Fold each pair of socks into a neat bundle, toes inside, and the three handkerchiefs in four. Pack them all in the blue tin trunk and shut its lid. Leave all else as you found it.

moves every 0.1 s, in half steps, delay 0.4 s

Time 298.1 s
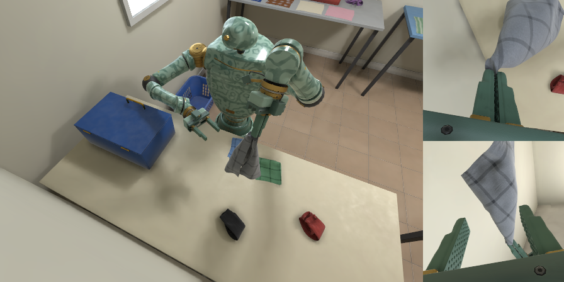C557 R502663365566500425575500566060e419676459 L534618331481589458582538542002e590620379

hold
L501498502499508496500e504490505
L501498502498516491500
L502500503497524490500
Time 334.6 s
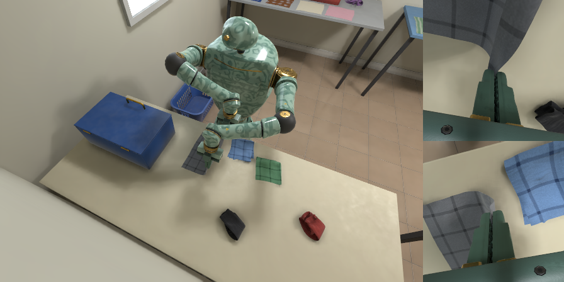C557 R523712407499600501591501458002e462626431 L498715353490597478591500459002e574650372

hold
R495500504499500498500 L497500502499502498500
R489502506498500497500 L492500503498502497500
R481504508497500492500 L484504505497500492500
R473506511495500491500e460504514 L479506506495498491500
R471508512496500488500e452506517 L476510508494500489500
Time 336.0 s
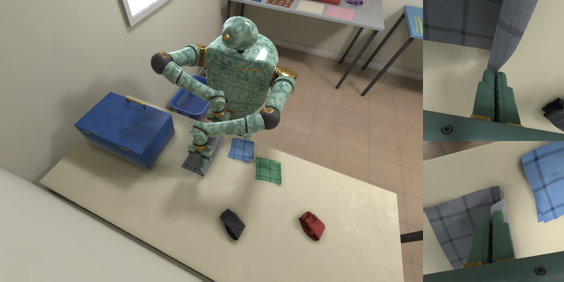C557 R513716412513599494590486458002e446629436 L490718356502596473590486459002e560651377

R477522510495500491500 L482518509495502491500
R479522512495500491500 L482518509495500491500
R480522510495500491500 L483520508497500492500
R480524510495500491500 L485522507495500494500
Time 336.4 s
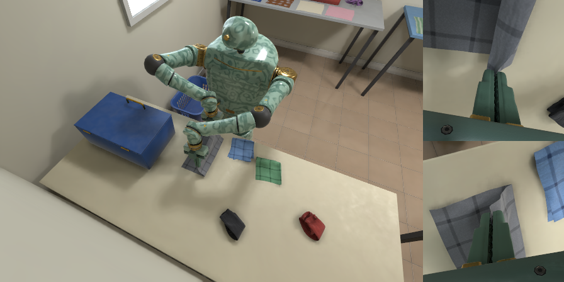C557 R507721414521597491588478459002e434636442 L485723358508595469589479459002e550654382

R482526509495500491500 L485522507495500494500
R483526508495500491500 L486524508497500492500
R483528508497500492500 L486524508497500492500
R483530508497500492500 L488526507495500494500
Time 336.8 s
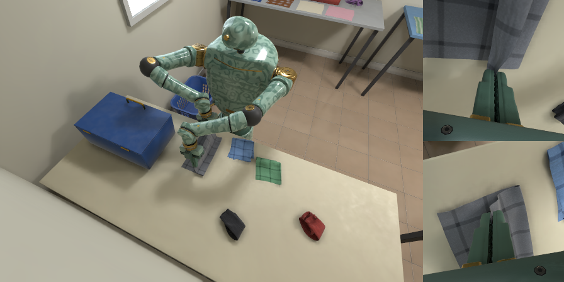C557 R502726416527596488587470460002e426642448 L481727359514593467587473460002e543659388

R483530508495500491500 L488526507495502494500
R488526507497500492500 L491522507497502492500
R492520506496500495500 L492518506498500494500
R497510502 L497510502
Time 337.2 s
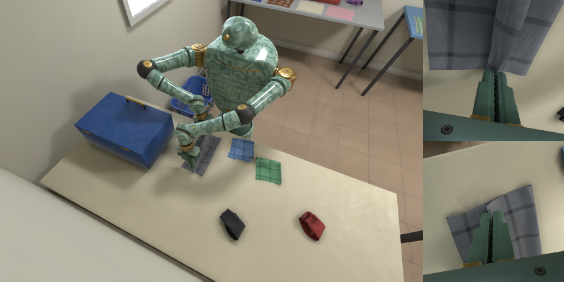C557 R498732418533593486585464461002e421650453 L478733361519591464586467461002e536664394

R498504501499500498500
hold
hold
R500498503500500500522 L498498501500500500522
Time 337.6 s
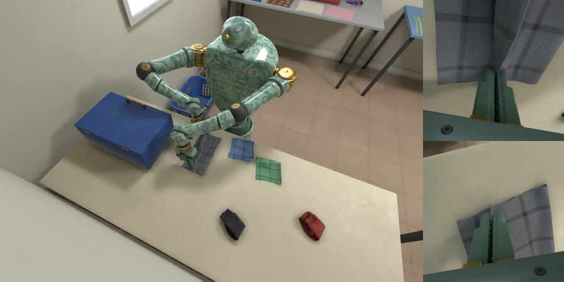C557 R496737419537592483583460461002e417655457 L476737362522590463584463461002e531669400

R495498504502500503500 L494498505502500503500
R489498506503500508500 L488500507503500508500
R482500506503500510500 L479502509504500512500
R477498510504500512500 L473500514507500515500
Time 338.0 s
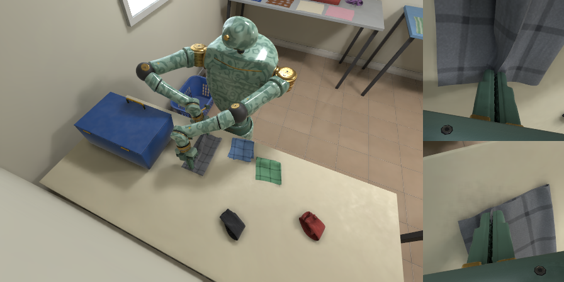C557 R496737419537591483583459461003e417655457 L476737361522590463584463461004e532669400

R473496514507500515500 L470498516508500517500
R474494512508500517500 L468494515508500519500
R479492512508502517500e515466486 L474490515509500521500
R482488509508502517500 L481486515508500519500
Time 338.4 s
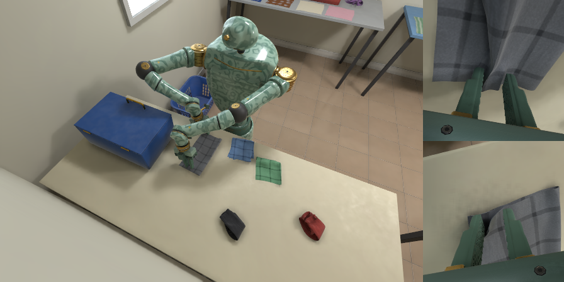C557 R493737421531594486585466460024e417653457 L472737363515593466587471460024e531668400

R487484505508500517500 L489484511508500517500e522476473
R492480503507500515500 L494480512507500515500e523474472
R494476502505500513500 L500474513505500513500
R496472501505500513500 L504472512507500512500
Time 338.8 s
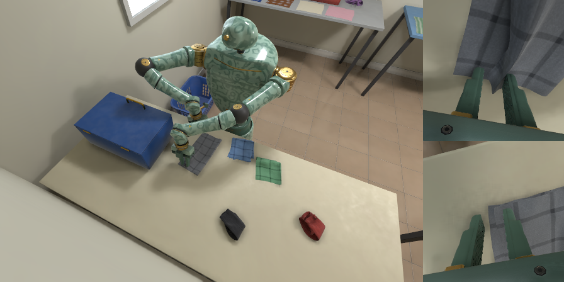C557 R488735423519598491588479458024e420646455 L467735367502596472590485458024e534666396

R496474498505500509500 L503474508506500511500
R499482498503500508500 L502480506503500508500
R499490498
hold
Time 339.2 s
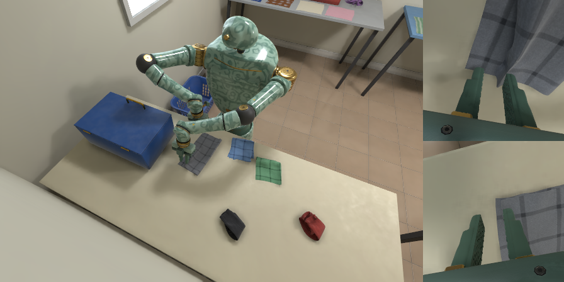C557 R486731424511599495590488457024e423641452 L466731369494597475591495458024e538662392

hold
hold
R500496500502508499536 L513494500504492502536
R502490499503516500500 L526488498505482503500
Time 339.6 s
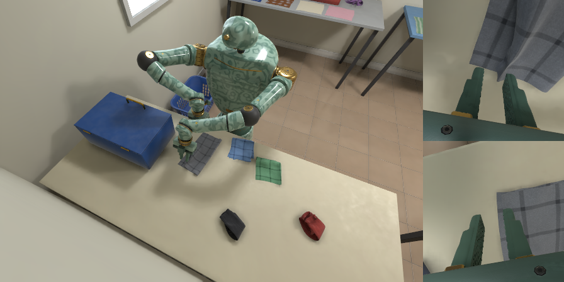C557 R486728423506600497590493457024e426636451 L466728370489597478591500458024e542660388

R502484496501526502500 L538482496508474507500
R501480494501534502500 L545480496511468507500
R499480493503538500500 L548482496512464506500
R498484491503536500500 L548484496512464506500
R498486491504536502500 L546486497511464507500
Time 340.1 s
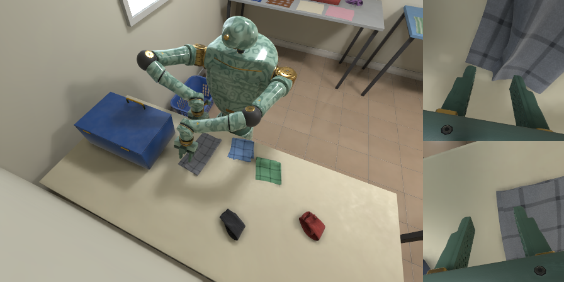C557 R486727423506600498588494452060e426635451 L469727369490597479593502464057e545658386

R500488490504536502500 L546488497511466507500e547476479
R497490487501538502500 L544490498512466506500
R497494487501538502500 L543492500511466504500
R496494485501536502500 L541494501511468504500
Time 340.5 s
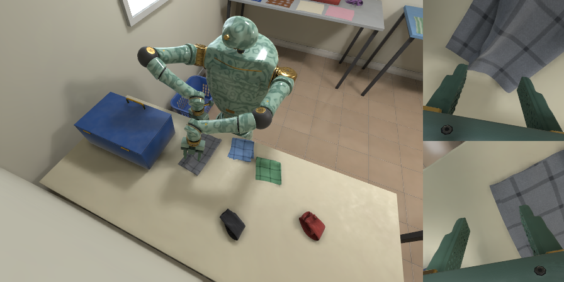C557 R485723421505600498571495429060e429630451 L479723368489598484599510491060e557653378

R496494482500536500500 L545496503511470501500
R497496480500538500500 L545496506511470501500
R496496478502538499500e515488493 L542496508511468501500
R496496478503538500500 L540496509512468503500
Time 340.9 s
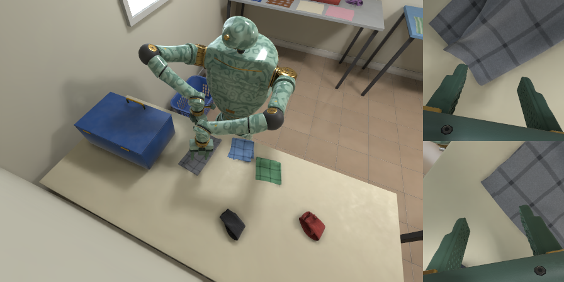C557 R485721418503600499548498413060e431627450 L488721368487599489597514517060e566649374

R494496477501538502500 L536496510512468503500
R494498477500536500500 L530498509511470501500
R494498477500536500500e507504492 L526498510511470501500
R492500476500538500500e496512495 L523500510510468500500
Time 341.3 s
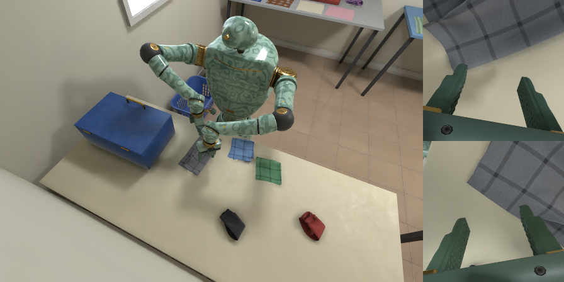C557 R484721414503600499526498403060e433625449 L497721369488599493592514537060e573647373

R490500475500538500500e499514493 L520500510509468498500
R489500473500538500500 L519500511509470498500
R488502471500538500500e504508492 L519502511509470498500
R488502471500538500500e495518494 L516502510509470498500
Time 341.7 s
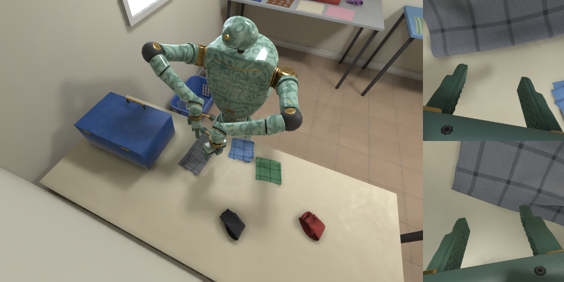C557 R483720409502600499499499400060e435624447 L503720371486599499580512558060e580646371

R486504473500536500500 L511504511509470498500
R487502477500528500500 L507502509509476498500e501492502
R492502483500520500500e498510497 L505502506506484498500e497490502
R497500492 L501500504503492500500
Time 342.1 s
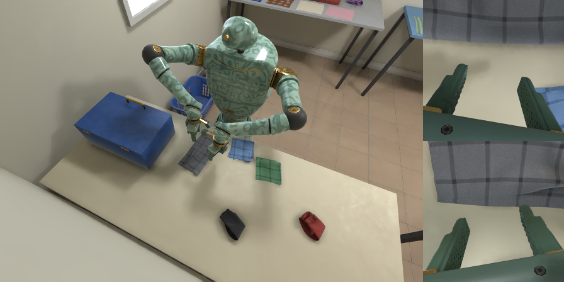C557 R480721403502600499471500404060e436626446 L507721373487599502565507576060e583644371

hold
L501498502500500500500
hold
hold
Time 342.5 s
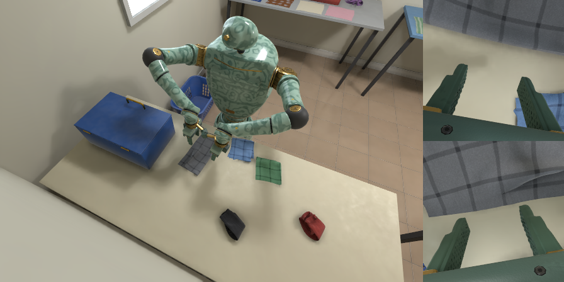C557 R478722398502600500450500413060e435629444 L509722374488599506550501587060e583642372

R500502500499502498500 L494502505
R499506498 L489506509
R498512497 L484512512500502500500
R498514494 L482516516
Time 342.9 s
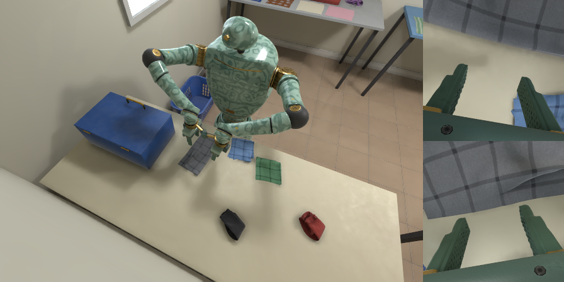C557 R478722398502600499450500413060e435629445 L509722375487599506549501587060e583642372

R499516493499500498500 L482518516
R499516496499502498500 L483516514
R499518496499502498500 L484518512500502500500
R499520496499502498500 L486518511
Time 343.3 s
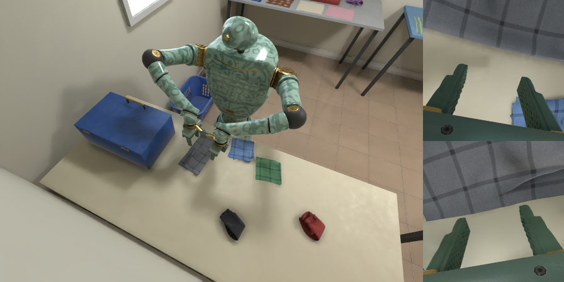C557 R477723397502600499449500414060e435631444 L507724376488599506550501587060e580644372

R500520497 L487520510500502500500
R502520499499500498500e493522498 L490520510
R502520499499500498500e489530499 L492520509
R499520498499502498500e488526501 L494518505500502500500
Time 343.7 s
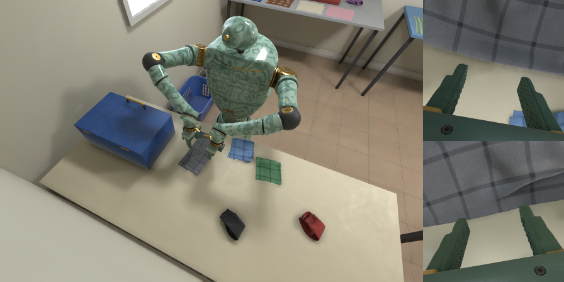C557 R477727396503600498449500414060e434634443 L503728379488599506551501586060e576646372

R499522498e493524498 L497522505
R500522500e498518497 L498520504
R501526502e501518494 L498522504
R501524502e502516493 L498520501
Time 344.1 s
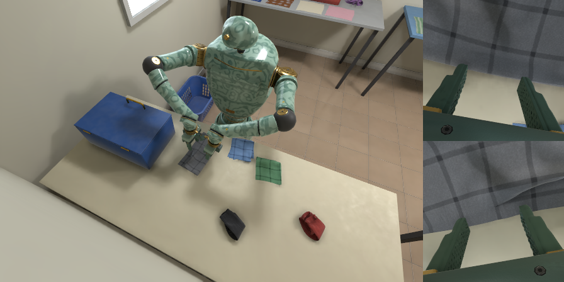C557 R477731395504600498448500414060e433638442 L501731381488599506551501586060e573648372

R501520502e501516494 L500520503
R500514500e500510497 L500514500
Re502502499
R501502502
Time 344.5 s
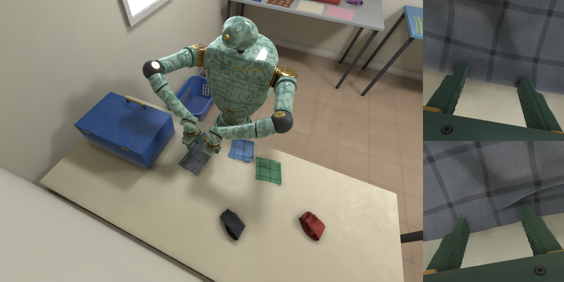C557 R477736395505600498448500415060e432643441 L500736381488599507552500585060e572651373

hold
hold
R500502500
hold
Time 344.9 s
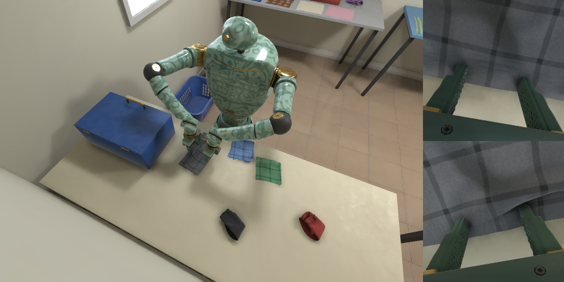C557 R477739395505600498448500415060e433645441 L500739381488599507552501585060e571653373

R499504498
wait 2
R500504500498500501497 L500504500500500500497
hold
L501504502500500500497
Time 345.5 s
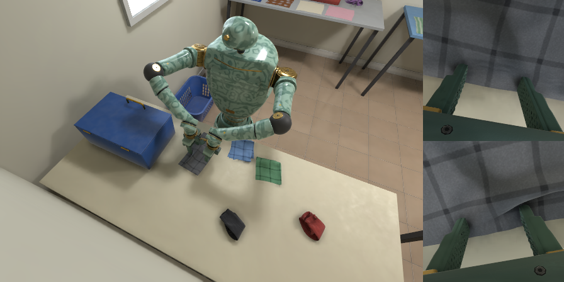C557 R477740395505600498448501415060e433645441 L500739381488599507552500585060e571653372

R499504498499500498497
L502504499500500500497
R497504500498500501497
L500504500500500500497
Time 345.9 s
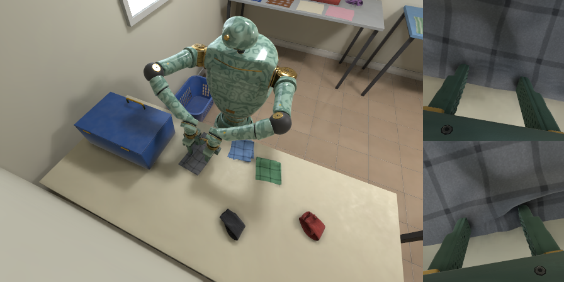C557 R477739395505600498448501415057e433645441 L500739382488599507552500585054e571653373

R500504500498500501497
L500504500500500500497
R499504498500500500497
L503504500500500500497
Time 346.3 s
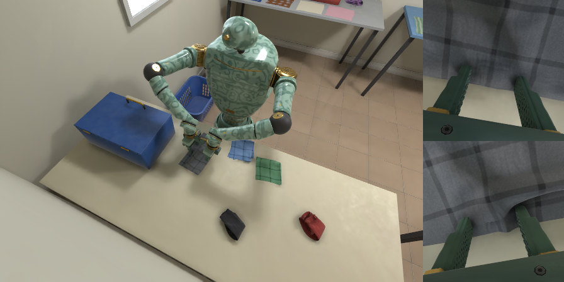C557 R477739395505600498448501415052e433645441 L500739381488599507552500585049e571653372

R500504500498500501497
L500504500500500500497
R498504501498500501497
L502504499500500500497
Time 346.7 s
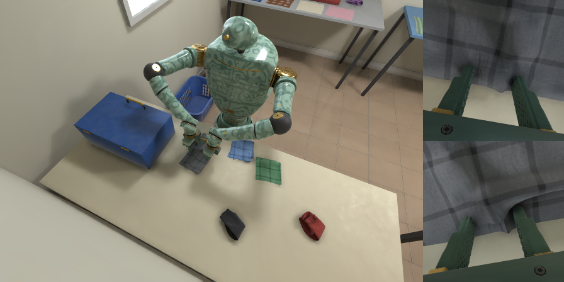C557 R477740395505600498447501415046e433645441 L500739381488599507552500585043e571653372

R499504498500500500497
L500504500500500500497
R499504498498500501497
L501504502500500500497
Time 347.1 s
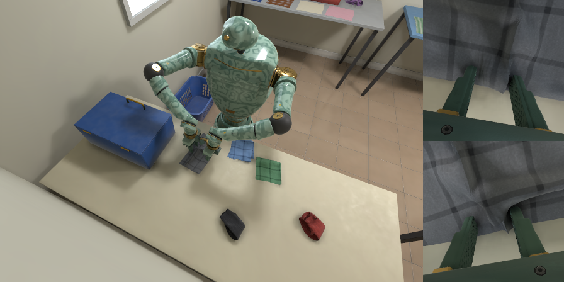C557 R477739395505600497447500415040e433645441 L500739381488599507552500585037e571653372

R498504501500500500497
L502504499502500499497
R500504500498500501497
L500504500500500500497
